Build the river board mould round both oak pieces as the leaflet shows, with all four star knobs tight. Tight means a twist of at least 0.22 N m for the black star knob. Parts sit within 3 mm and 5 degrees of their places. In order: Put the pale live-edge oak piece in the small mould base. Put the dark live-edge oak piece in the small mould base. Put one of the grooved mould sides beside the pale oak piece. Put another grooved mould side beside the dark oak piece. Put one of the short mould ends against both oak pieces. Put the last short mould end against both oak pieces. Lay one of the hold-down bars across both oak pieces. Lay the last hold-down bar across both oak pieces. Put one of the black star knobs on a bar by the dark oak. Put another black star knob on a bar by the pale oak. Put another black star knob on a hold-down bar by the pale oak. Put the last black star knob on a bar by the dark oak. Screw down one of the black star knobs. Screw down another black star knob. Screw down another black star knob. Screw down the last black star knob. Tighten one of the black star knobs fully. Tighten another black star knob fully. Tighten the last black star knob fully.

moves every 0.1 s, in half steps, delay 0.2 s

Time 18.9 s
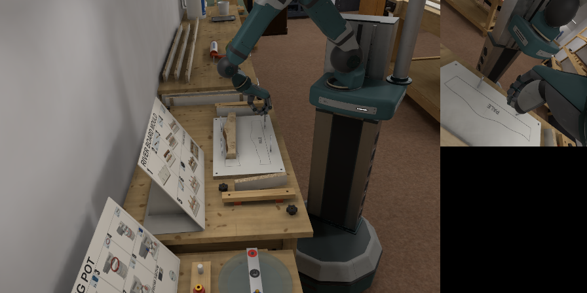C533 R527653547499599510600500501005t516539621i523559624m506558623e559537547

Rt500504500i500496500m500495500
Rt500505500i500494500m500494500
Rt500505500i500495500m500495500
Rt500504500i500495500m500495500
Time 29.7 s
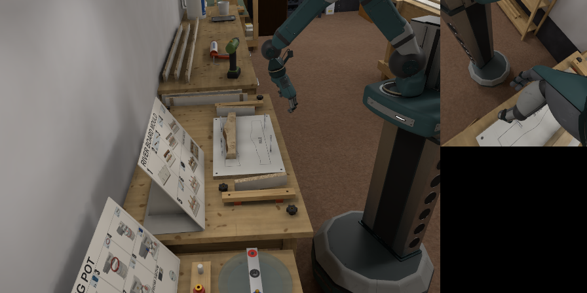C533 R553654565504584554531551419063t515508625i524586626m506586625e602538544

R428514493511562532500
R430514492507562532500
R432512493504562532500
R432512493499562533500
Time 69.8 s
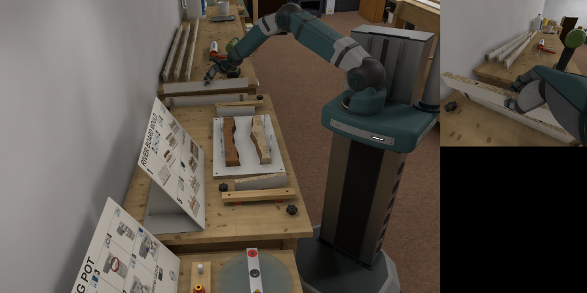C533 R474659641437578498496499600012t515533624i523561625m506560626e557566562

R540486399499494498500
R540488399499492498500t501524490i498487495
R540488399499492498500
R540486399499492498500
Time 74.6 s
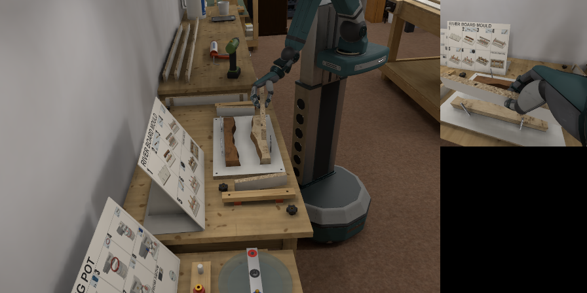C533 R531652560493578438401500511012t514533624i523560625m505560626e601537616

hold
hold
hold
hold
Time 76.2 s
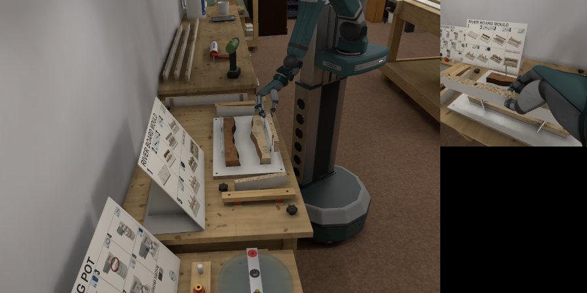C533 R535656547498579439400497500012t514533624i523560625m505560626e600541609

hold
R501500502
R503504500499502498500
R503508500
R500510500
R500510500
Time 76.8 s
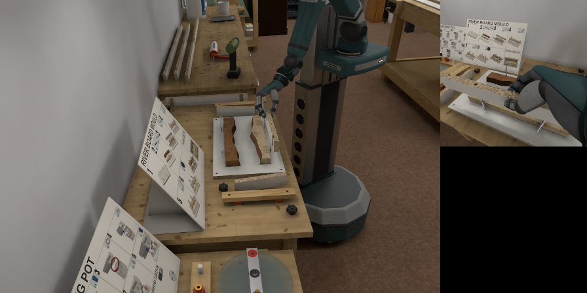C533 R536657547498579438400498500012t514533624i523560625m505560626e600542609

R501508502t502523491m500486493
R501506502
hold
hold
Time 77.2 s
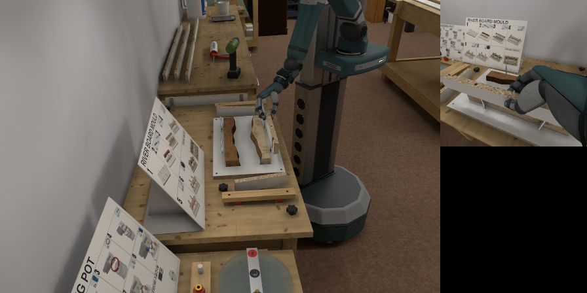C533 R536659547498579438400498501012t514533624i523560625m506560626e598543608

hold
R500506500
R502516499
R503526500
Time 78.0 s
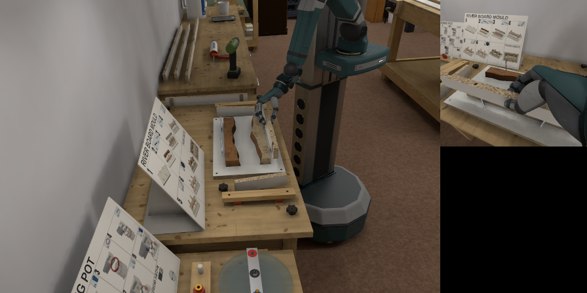C533 R536666547498579438400498501012t514533624i523560625m506560626e595548605

R503526500
R503520500
R503516500
R501512502
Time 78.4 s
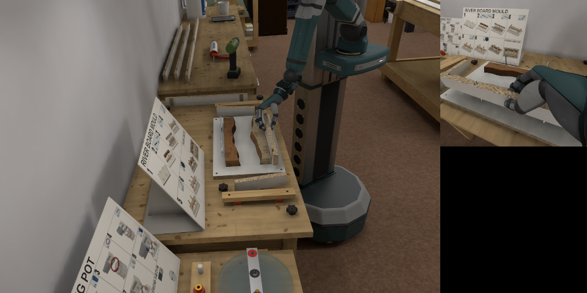C533 R536672547498579438400498501012t514533624i523560625m506560626e592552603

R501512502
hold
hold
R503502500500500500500t502518494i499491497m499489495
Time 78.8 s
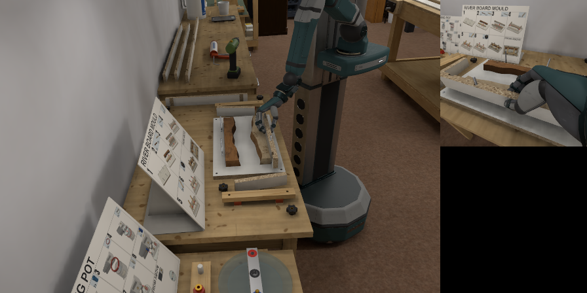C533 R536674547498579438400498501012t514533624i523560625m506560625e591554602

Rt501506498i500497499m500496498
Rt500499500i500501500m500501500
Rt500498500i500501500m500501500
hold
Rt500497500i500502500m500502500
Rt500494500i500507500m500508500
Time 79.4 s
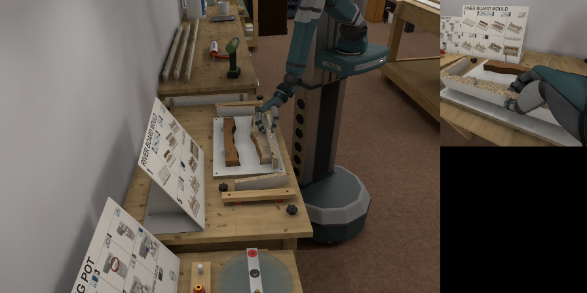C533 R536674547498579438400498501016t515531624i523563625m507562625e591554602

Ri500508500m500509500
Ri500505500m499509500
Ri500501500
R499498498m499504501
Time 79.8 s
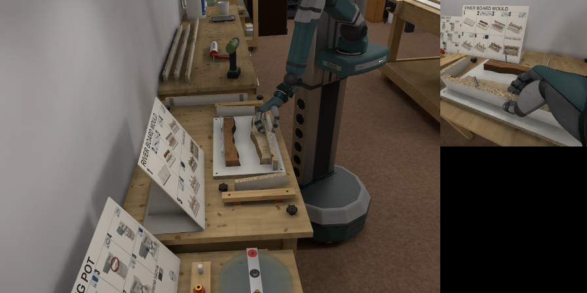C533 R536675547498579438400498501029t514526624i524570625m507569625e591554602

R496486501
R490474500t501499500i500501500m500503501
R480466503500504500500m501499500
R466468505500506500500m501498500
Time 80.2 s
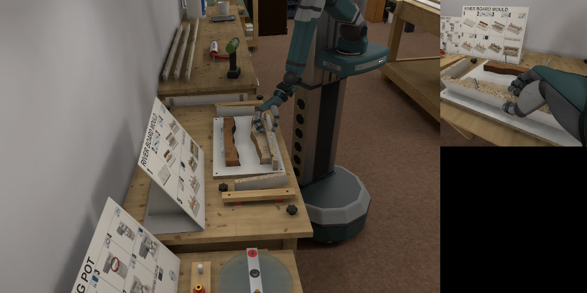C533 R535672547498579438400498501031t514525624i523569625m506573626e592552603

R442474508500508500500m500497500
R420480509500510500500m500498500
R408488513500512500500
R400494516500514500500
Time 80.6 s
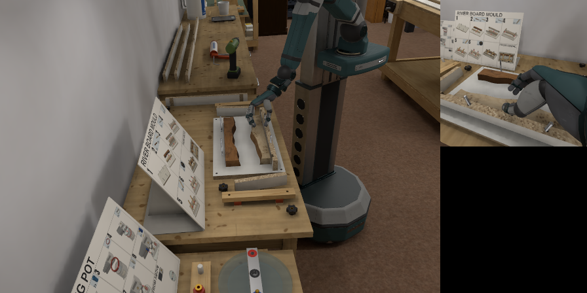C533 R523666548495579438400498506031t515524624i523570625m506570626e590551606

R396498517500514500500
R396498517500512500500
R397498519500512500500
R397500519500512500500
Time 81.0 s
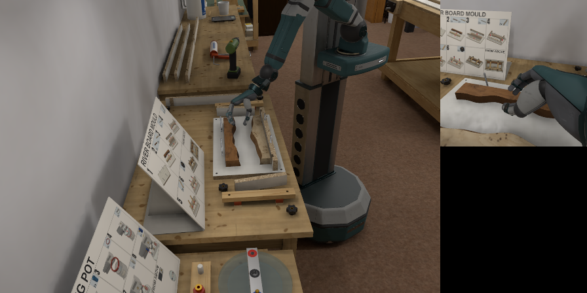C533 R502665551490579439401499515031t515524624i524570625m506570625e583557608

R397500519498510501500
R397500519498510501500
R397500519500510500500
R399500518500510500500
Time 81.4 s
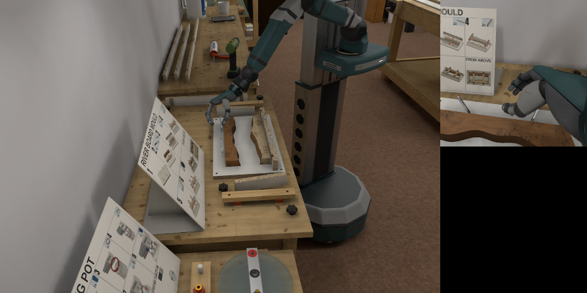C533 R480665554485578440403500523031t515524624i524570625m506570625e575567610

R406500517498508501500
R416500514498506501500
R437498512498506501500
R456498510
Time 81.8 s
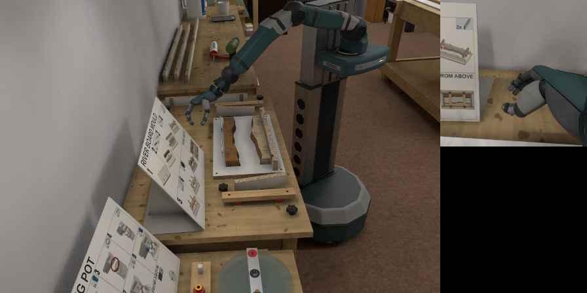C533 R460665557483578440404501529031t515524624i524570625m506570625e568581612

R478498507
R492500503
hold
hold
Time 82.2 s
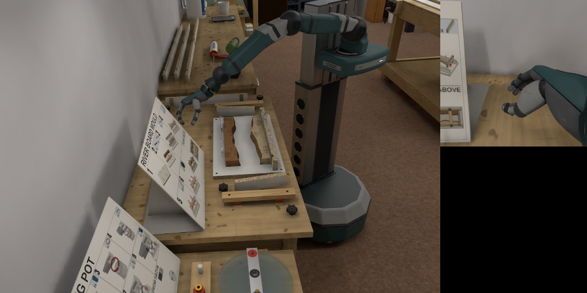C533 R454665558481578441405500531031t515524624i524570625m506570625e566587612

R501500502500500500500
R500500500 B503500496
R500500500 B510500490
B517500482
B524500475
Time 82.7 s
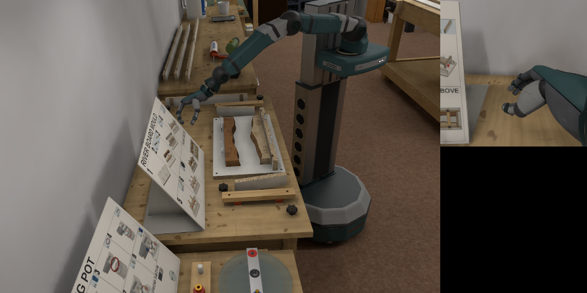C533 R453665559480578441405500532031t515524624i524570625m506570625e566587612

R500500500 B530499467
R500500503 B536499460
B542498455
B548498449
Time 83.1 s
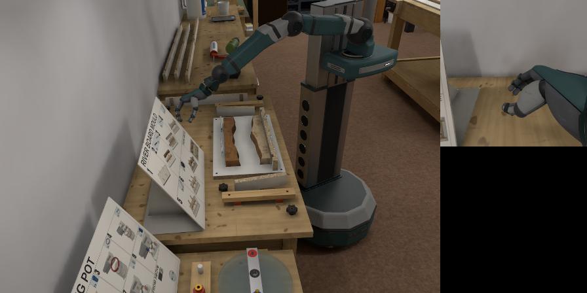C533 R451665567475578443409500541031t515524624i524570625m506570625e568587608

R498500501 B554497442
B558497436
B562496432
R500500500500500500500 B565496429
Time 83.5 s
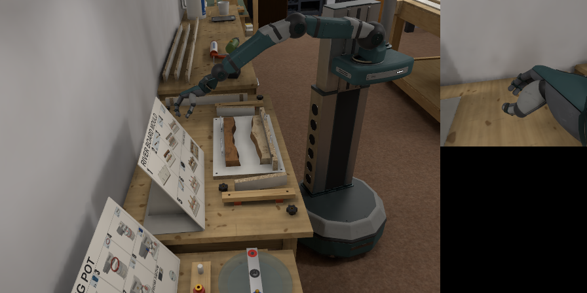C533 R447665579465578448417500556031t515524624i524570625m506570625e570588600

B569495425
B571495422
B572495421
B573494420
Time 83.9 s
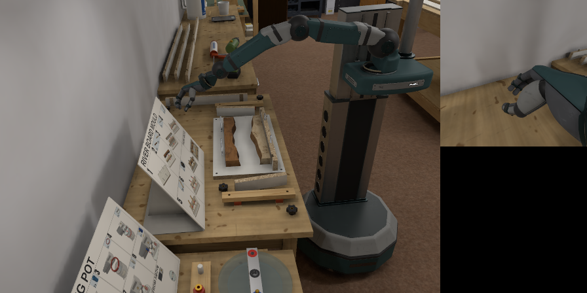C533 R447665596454578457432500573031t515524624i524570625m506570625e571588590

B574494419
B574494421
B573495422
B571495423
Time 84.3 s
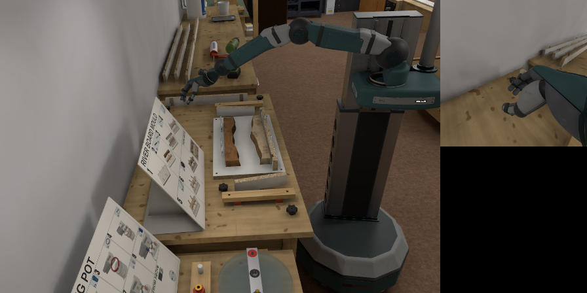C533 R450665614446578470451500587031t515524624i524570625m506570625e569588578

B568495425
B565495428
B562495433
B558496438
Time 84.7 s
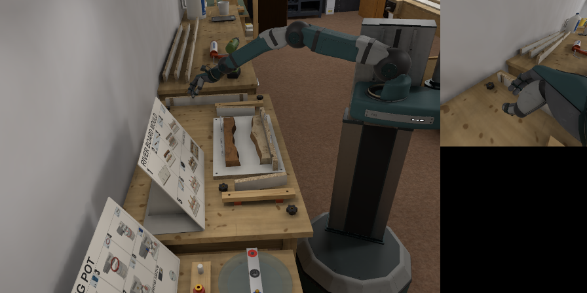C533 R457665630440578483472500596031t515524624i524570625m506570625e565588568

R500500500 B553496444
B547497450
R501500502 B541497456
R500500500 B536498463
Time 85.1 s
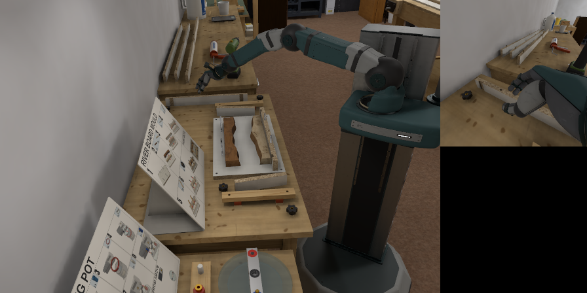C533 R465665641438578494490500599031t515524624i524570625m506570625e560587561

B530498470
B523499479
R500500500 B516499486
B509499492
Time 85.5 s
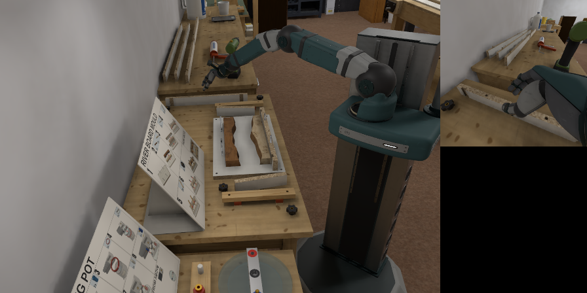C533 R470665647438578500500500600031t515524624i524570625m506570625e556587557

hold
R500500500
hold
hold
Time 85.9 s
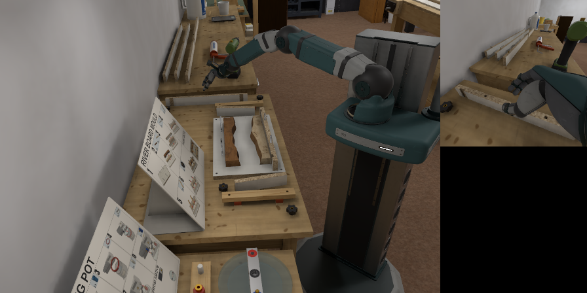C533 R470665647438578500501500600031t515524624i524570625m506570625e555587556

hold
hold
hold
hold
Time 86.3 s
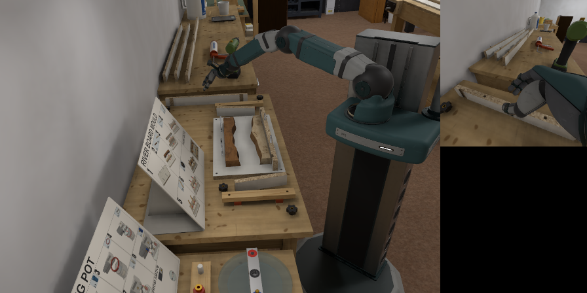C533 R470665647438578501501500600031t515524624i524570625m506570625e555587556

hold
R502508506
R504518512
R503524510
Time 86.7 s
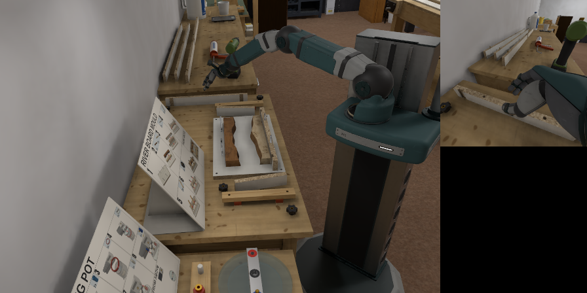C533 R471666648438578501501500600031t515524624i524570625m506570625e556588557

R501522504
R501514502
R501504502500500500500
hold
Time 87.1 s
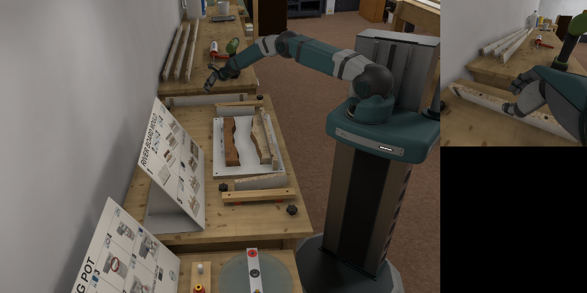C533 R471670649438578501502500600031t515524624i524570625m506570625e555593558

R502500499
hold
hold
R500516500
R498534501
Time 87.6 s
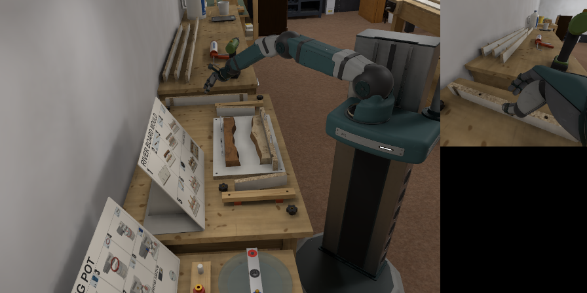C533 R471670649438578501502500600031t515524624i524570625m506570625e555593558

R498542501
R500538500
R502532499
R501526502
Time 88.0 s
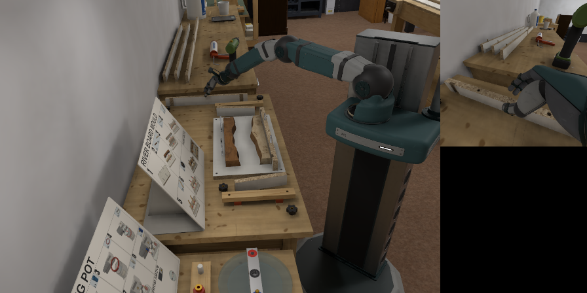C533 R471677649438579501502500600031t515524624i524570625m506570625e555599558

R501514502
hold
R500498500
Rt500504501i500495500m500495500
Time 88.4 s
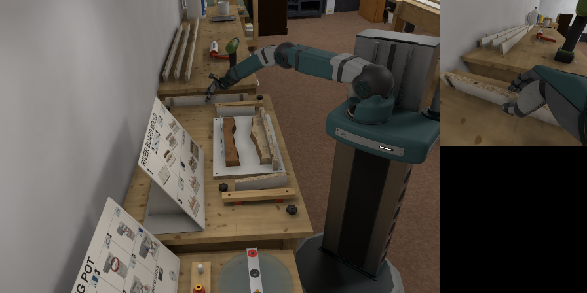C533 R471682649438578501502500600031t515524624i524570625m506570625e555602558

hold
Rt500504500i500495500m500494500
Rt500505500i500495500m500494500
Rt500505500i500495500m500494500
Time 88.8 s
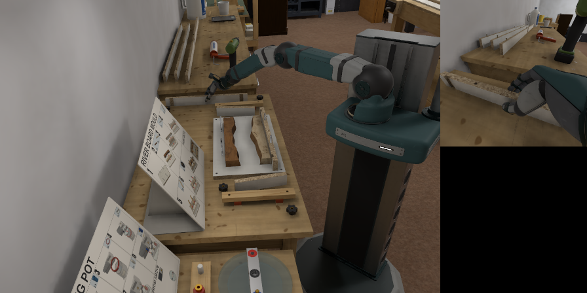C533 R471682649438578501502500600024t515527625i524566626m506566626e555602558

Ri500495500m500494500
Rt500501500i500494500m500499500
Rt500503499i500499500m500498499
Rt501513496i499495498m499494497
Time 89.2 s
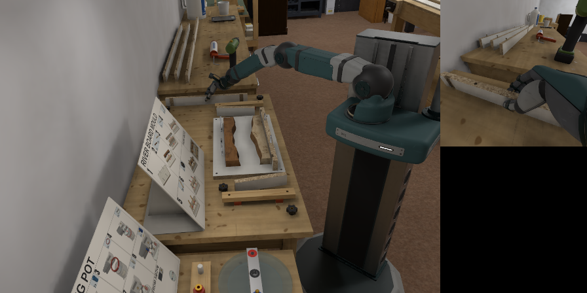C533 R471682649438578501502500600016t515531625i524561626m507561626e555602559

Rt502522492i498491496m499489495
Rt503527489i498487495m499487494
hold
Rm499487494
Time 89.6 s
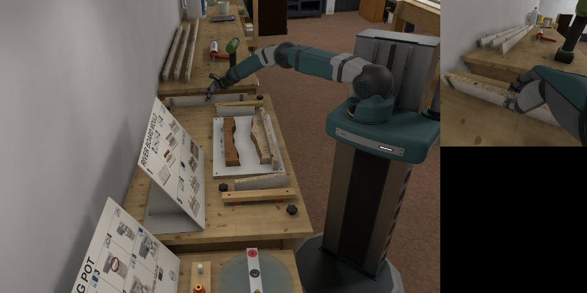C533 R471682649438578501502500600013t515532624i523560625m506560626e555602559

Rt502525490
hold
R500496497
R501482494
R498462487500498500500
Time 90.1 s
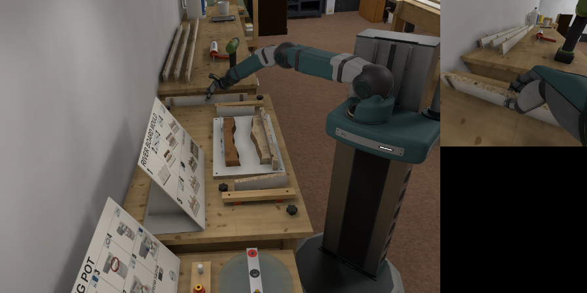C533 R471682649438578501502500600012t515533624i524560625m506560626e555602558

R495444466500496500500
R491430444500494500500
R490428426500492500500
R487430415499490498500
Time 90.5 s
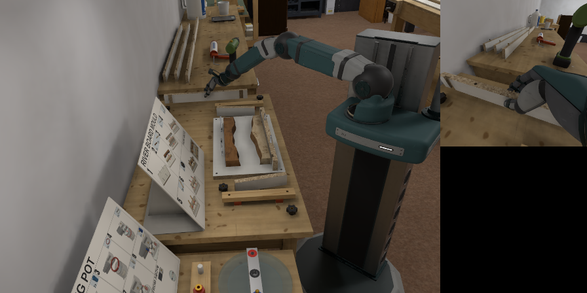C533 R470671643438578500499500600012t515533624i524560625m506560626e555587556

R485434409499490498500
R484436405499488498500
R484438405500488500500
R484438405500488500500
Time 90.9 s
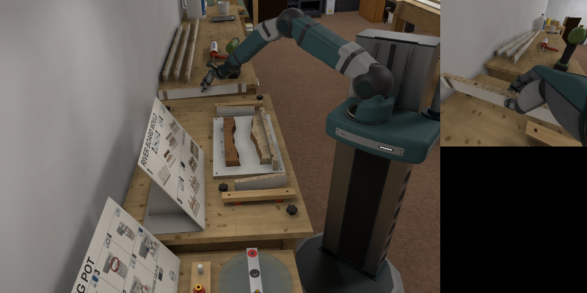C533 R468657624438579495492500600012t515533624i524560625m506560626e555567546

R484438405499488498500
R483436403499488498500
R483436403499486498500
R483438403499486498500
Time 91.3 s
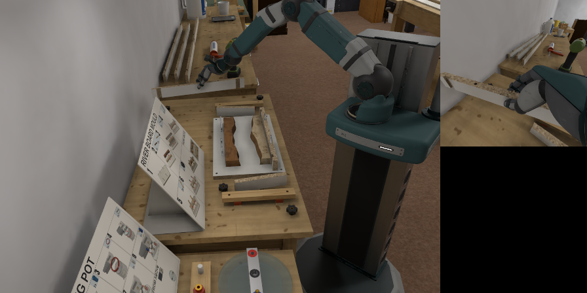C533 R465644605439578490484500599012t515533624i524560625m506560626e558552535

R483438403499486498500
R482438404500486500500
R482436404500486500500
R483436403499486498500
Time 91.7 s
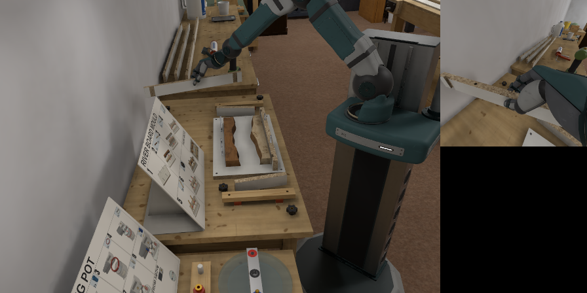C533 R462631585440579484474500597012t515533624i524560625m506560626e563541524

R484436405499486498500
R484438405500484500500
R483438403500484500500
R484438405499484498500
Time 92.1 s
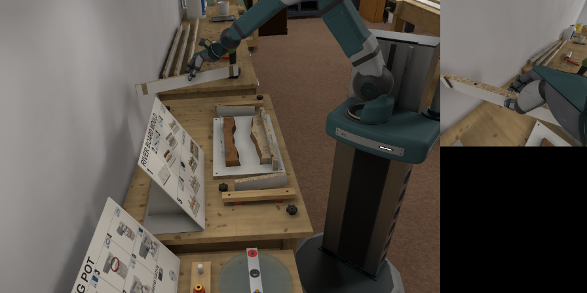C533 R460618566442579478464500593012t515533624i524560625m506560626e569534514

R485442412500486500500
R486448421500486500500
R488460437500490500500
R491472454500492500500
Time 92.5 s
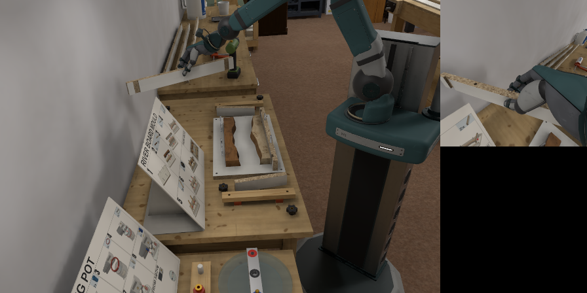C533 R457606547445579472454500589012t515533624i524560625m506560626e575529506

R495484474i497487495
hold
hold
hold
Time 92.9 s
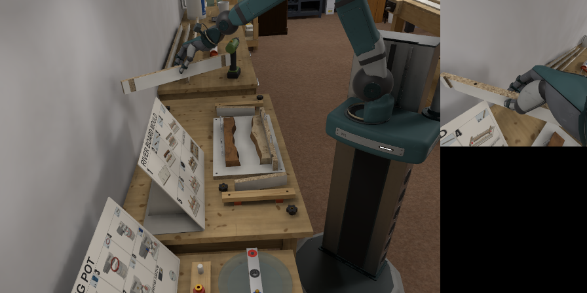C533 R456602541446579470451500587012t515533624i523560625m505560625e576528504

hold
hold
B500500503
B500500512
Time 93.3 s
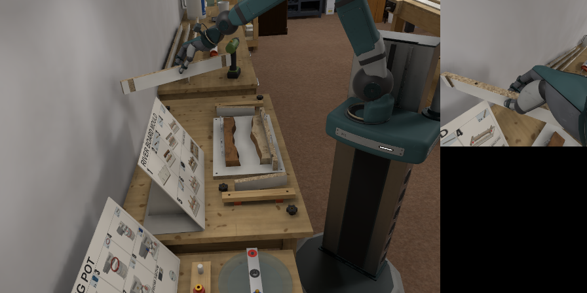C533 R456602541446579470451500587012t515533624i522560625m505560625e576528504

B500500525
R500498497500500500500 B500500538
B501500549
B501500559
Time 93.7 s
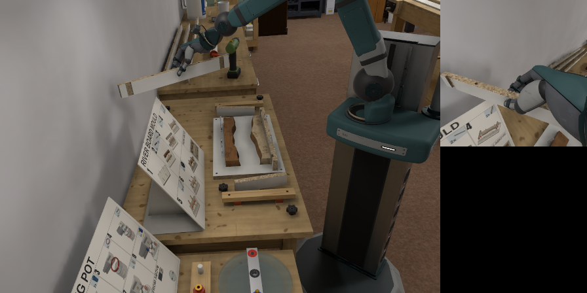C533 R454602530449579466445500584012t515533624i522560625m505560625e576528501

B500500568
R502500499 B500500573
R502498499 B501500575
Rt502524491 B501500576
